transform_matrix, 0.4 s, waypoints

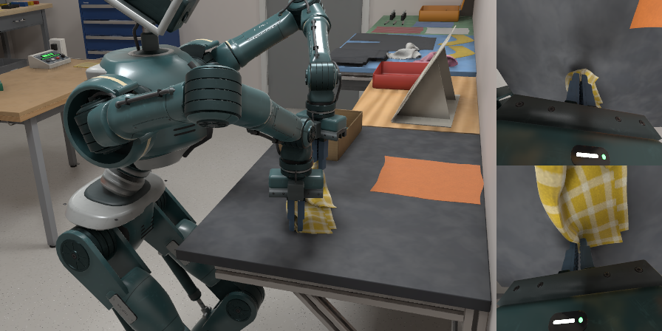R 382 -64 795, -1 0 -100, 97 26 -1, 6. L 389 111 868, -1 -1 -100, 96 -28 0, 3. Base. Camera 683 -1078 1358, -35 86 -37, 93 36 -4
right matrix: -0.260 0.966 -0.005 0.382 0.966 0.260 -0.002 -0.064 0.000 -0.006 -1.000 0.795; gripper: 0.006
left matrix: 0.277 0.961 -0.006 0.389 0.961 -0.277 -0.006 0.111 -0.007 -0.004 -1.000 0.868; gripper: 0.003
base: 0.000 0.000 0.000

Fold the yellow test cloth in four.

right matrix: -0.249 0.969 -0.004 0.394 0.969 0.249 -0.001 -0.070 0.000 -0.005 -1.000 0.842; gripper: 0.001
left matrix: 0.262 0.965 -0.006 0.396 0.965 -0.262 -0.006 0.111 -0.007 -0.004 -1.000 0.884; gripper: 0.004
